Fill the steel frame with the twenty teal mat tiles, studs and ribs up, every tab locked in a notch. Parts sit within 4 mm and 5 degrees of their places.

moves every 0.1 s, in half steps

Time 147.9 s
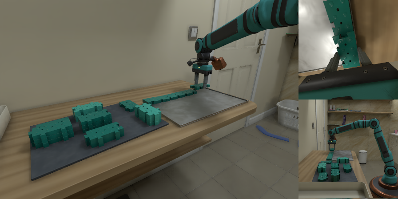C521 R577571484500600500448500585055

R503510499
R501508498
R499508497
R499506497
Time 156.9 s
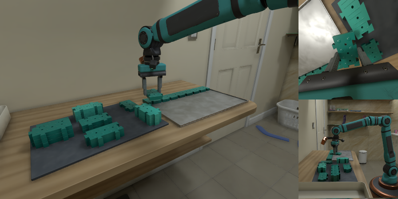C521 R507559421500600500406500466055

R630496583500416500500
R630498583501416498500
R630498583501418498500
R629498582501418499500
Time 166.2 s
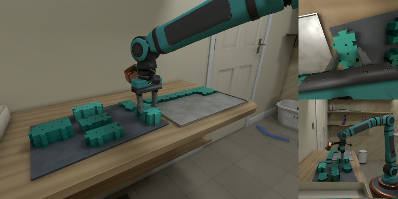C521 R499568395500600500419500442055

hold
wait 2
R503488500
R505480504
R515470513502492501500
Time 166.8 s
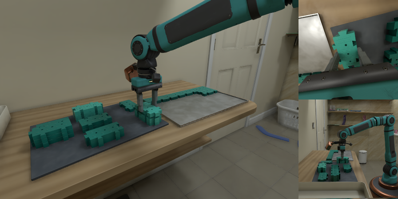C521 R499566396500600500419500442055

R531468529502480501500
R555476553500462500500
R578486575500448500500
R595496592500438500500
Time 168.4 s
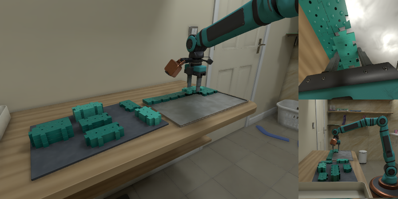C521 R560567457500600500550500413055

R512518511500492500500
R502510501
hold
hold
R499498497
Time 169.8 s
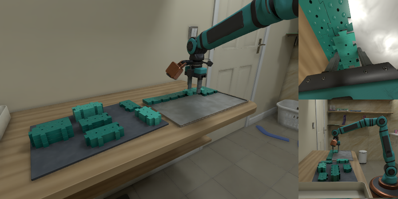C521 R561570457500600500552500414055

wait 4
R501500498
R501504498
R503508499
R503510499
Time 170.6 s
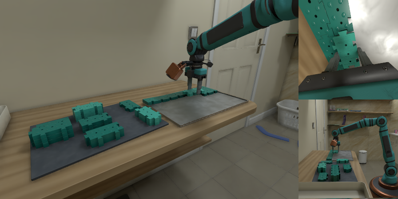C521 R561571457500600500552500414055

R501510498
R501508498
R501508498
R501506498
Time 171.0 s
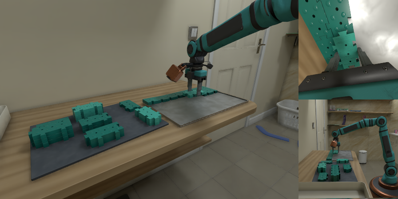C521 R561573457500600500552500414055

hold
hold
hold
R499496497500498500510
hold
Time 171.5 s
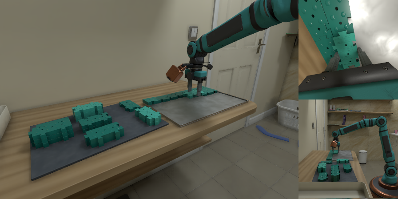C521 R561574457500600499552500414056

hold
hold
R501498498
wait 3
R495484492503504499500
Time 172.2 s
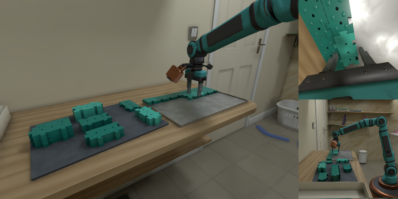C521 R561574457500600499552500415065

R488470486503508499500
R470452468500520500500
R450444450500534500500
R430448428500548500500
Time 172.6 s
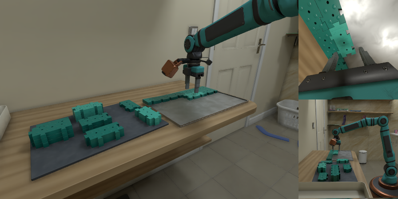C521 R555566451500600500538500408065

R415458412500558500500
R406476403500564500500
R404488402499566502500
R404496402500566502500
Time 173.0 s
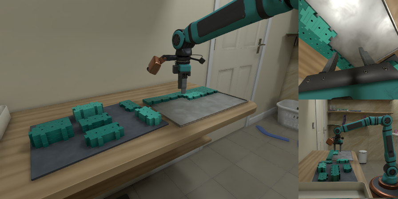C521 R538561434500600500499500400065

R404500402500566502500
R402498402500566502500
R404498401500566502500
R403498401500566500500
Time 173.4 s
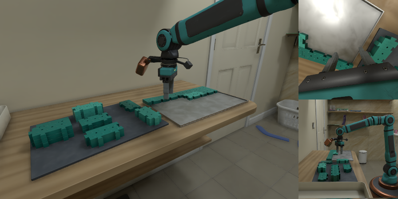C521 R520561416500600501457501410065

R404500403498566501500
R407500407498564501500
R416500415499558503500
R434504430501546502500
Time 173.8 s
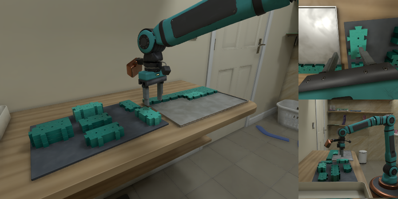C521 R503562400500600500426501433065

R454506449499532501500
R476508472499518502500
R490506490
hold
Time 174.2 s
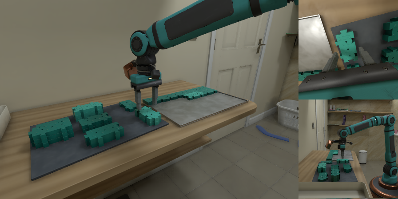C521 R498563395500600500419500442065

R501500498500500500500
hold
hold
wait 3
R504496501
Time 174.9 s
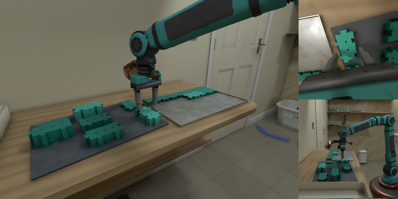C521 R498564395500600500419500442065

hold
R504498501
hold
R502498501
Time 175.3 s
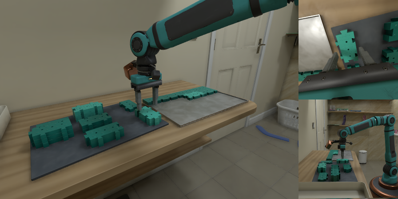C521 R499564395500600500419500442065

hold
hold
R503504500
R503512500
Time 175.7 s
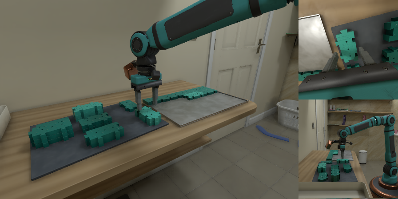C521 R499564395500600500419500442065

R503522500
R500526500
R501526498
R503522500
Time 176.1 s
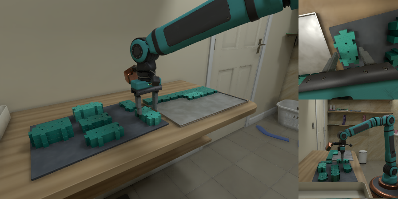C521 R499569395500600500419500442065

R503516500
R502510501
hold
hold
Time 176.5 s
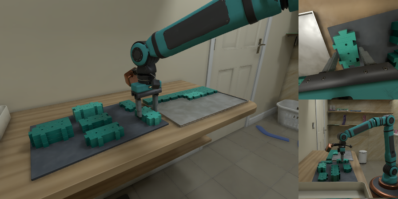C521 R499572396500600500419500442065

R501498498500500500482
hold
hold
R503498500
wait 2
R503488500
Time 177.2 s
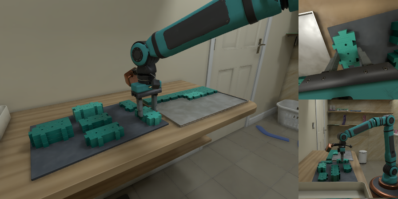C521 R499571395500600500419500442055

R506480502500498500500
R515470513500486500500
R528468533500470500500
R550476560500448500500
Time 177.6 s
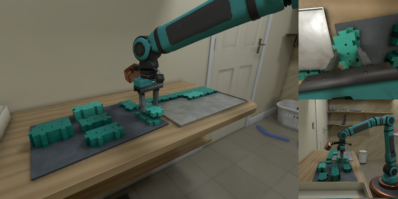C521 R502567399500600500426500432055

R570486584500426500500
R585494601500410500500
R593496610500402500500
R596498614500398500490
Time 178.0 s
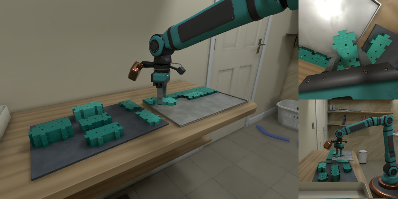C521 R514566415500600500467500406055

R595498615500398500500
R592500610500400500500
R585504602502408500500
R567508579502428500500
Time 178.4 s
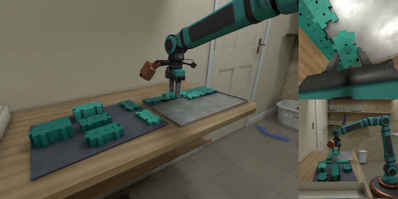C521 R531567436499600500530500405055

R548512555501450498500
R527514529501472498500
R511510513501486498500
hold
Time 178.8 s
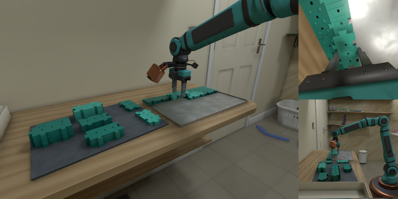C521 R538569443500600500551500414055

R499500497
hold
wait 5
R499496497
hold
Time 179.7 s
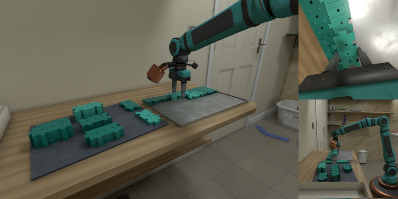C521 R537570443500600500552500414055

hold
hold
R501498498
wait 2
R501500498
R501504498
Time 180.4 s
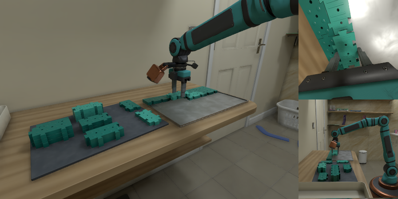C521 R537570443500600500552500414055

R501508498
R501510498
R501510498
R501510498
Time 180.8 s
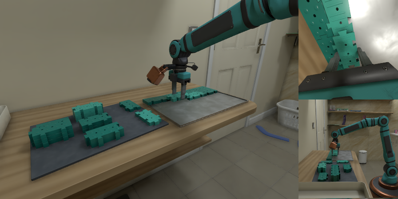C521 R537572443500600500552500414055

R501510498
R501508498
hold
hold
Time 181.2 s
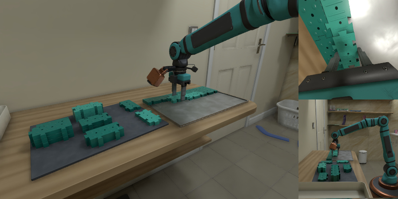C521 R537574443500600500552500414055

hold
R501496498500500500510
hold
hold
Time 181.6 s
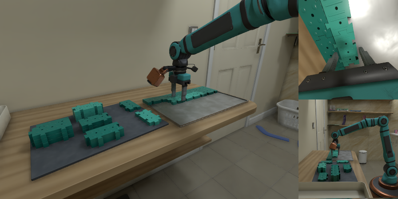C521 R537574443500600500552500414065

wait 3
R496486495500504500500
R486470489500512500500
R461448472500528500500
R436436454500548500500
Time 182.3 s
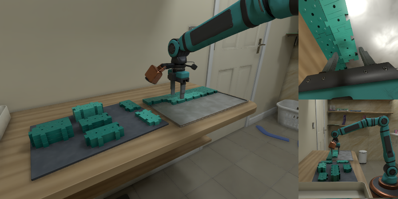C521 R536571442500600500548500412065

R410432434500568500500
R390440421502584501500
R379460413500592500500
R376478411500594502500
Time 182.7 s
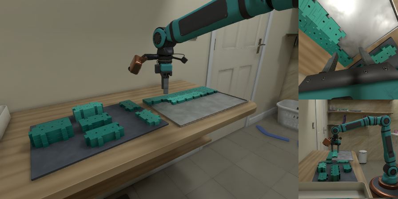C521 R516559428501600500497500400065

R376492413500596502500
R375496412500596502500
R375498412501596502500
R375498412500594500500
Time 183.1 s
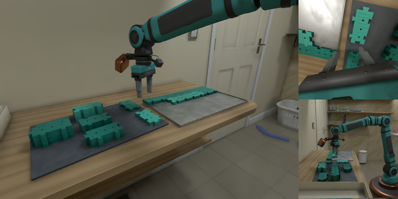C521 R493558412500600500440500420065

R374498412498594501500
R375498410499596501500
R376498412500596503500
R377498412500596500500
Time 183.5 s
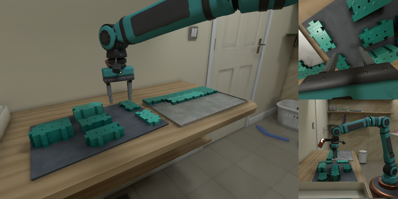C521 R469558396500600500405500469065

R377498413500594500500
R377498413500594502500
R377498413500596502500
R379496412498596502500
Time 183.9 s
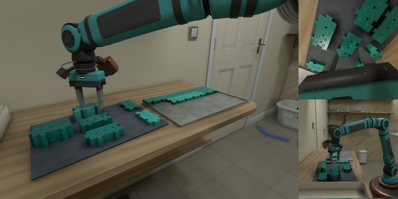C521 R446558380500600501404500529065

R383498417498592501500
R392500424498584501500
R415504439498566501500
R440506457499546501500
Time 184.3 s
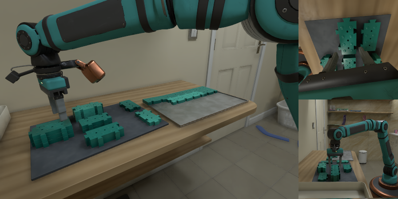C521 R426559366500600501433500574065

R469506477499526501500
R487504490
hold
R503498500
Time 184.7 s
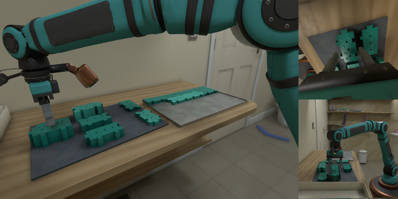C521 R421560363500600500442500581065

hold
hold
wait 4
R504496501
hold
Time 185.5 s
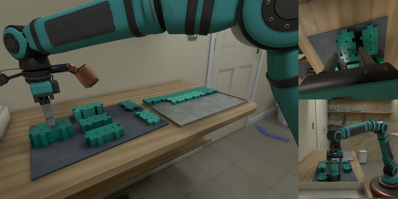C521 R422560363500600500442500581065

hold
hold
R503504500
R503512500
R504520501
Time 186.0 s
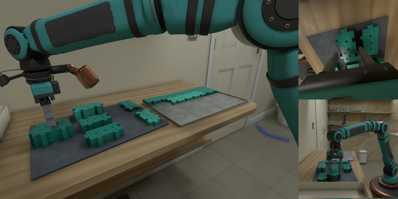C521 R422561363500600500442500581065

R504524501
R503524500
R503522500
R503516500
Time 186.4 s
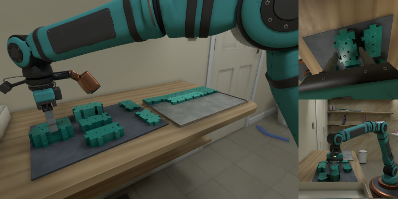C521 R422565363500600500442500581065

R503510500
hold
hold
hold
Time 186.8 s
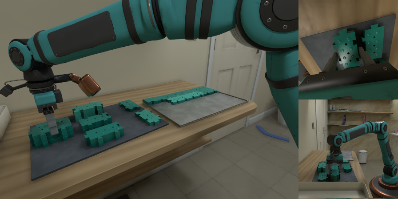C521 R422568363500600500442500581065

R503496500500502500482
hold
R502498501500500500500
hold
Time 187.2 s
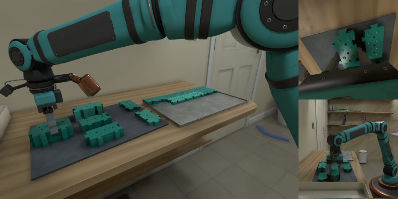C521 R422568363500600500442500582055

hold
hold
R503486500
R506472502500498500500
R516456509500486500500
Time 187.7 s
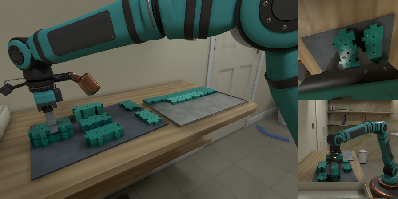C521 R422567364500600500442500581055

R533450519500472500500
R558458539500448500500
R580470554500428500500
R597486567500412500500
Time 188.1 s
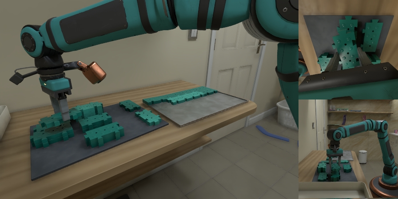C521 R431559370500600500421500561055

R605492571501406502500
R607496574501402502500
R608496574502400499500
R608496575502400500500
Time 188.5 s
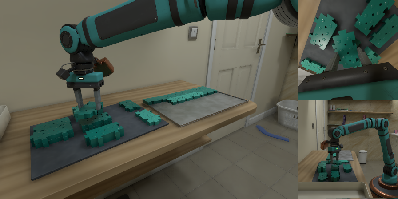C521 R450559383500600499400500503055

R608496575502400500500
R607496575502400500500
R607494574502400501500
R607496572500400500500
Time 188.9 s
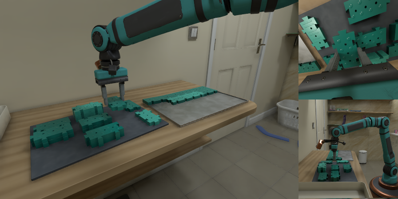C521 R469559397500600500418500442055

R607496573500400500500
R607498574500400500500
R609496574500400500500
R608500575500400500500
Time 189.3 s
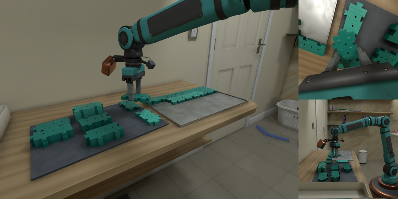C521 R486559409500600500462500408055

R608506574500400500500
R602518571500404500500
R596528565502410498500
R575538551500430498500
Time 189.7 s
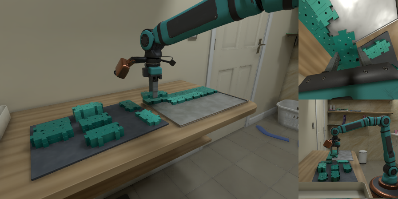C521 R507562424499600500530500405055

R554538536501450498500
R529534519500472500500
R514524507
R504512500
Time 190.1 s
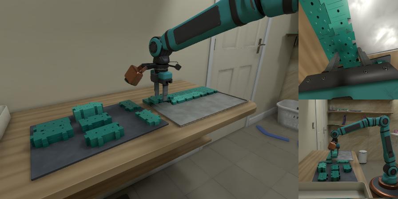C521 R514569429500600500552500414055

hold
hold
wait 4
R499498497
hold
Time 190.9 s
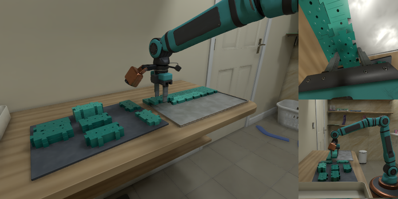C521 R514569429500600500551500414055

hold
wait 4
R501500498
R500504500
R498508499
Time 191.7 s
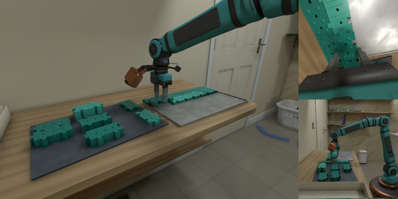C521 R514570429500600500551500414055

R498510499
R501510498
R501510498
R501510498
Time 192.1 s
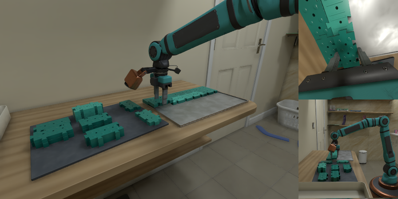C521 R514573429500600500551500414055

R501508498
hold
hold
R501498498500500500500
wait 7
R501498498500500500510
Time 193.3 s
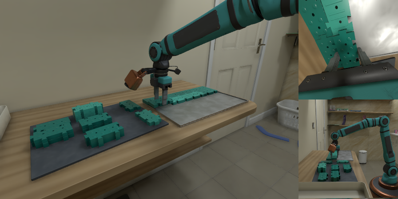C521 R513573429499600501551501414055

hold
hold
hold
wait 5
R503490499
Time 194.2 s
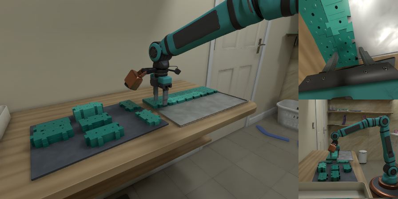C521 R513573429499600501551501414065

R501486498498498499460
R492486493
R479492488
R473496483
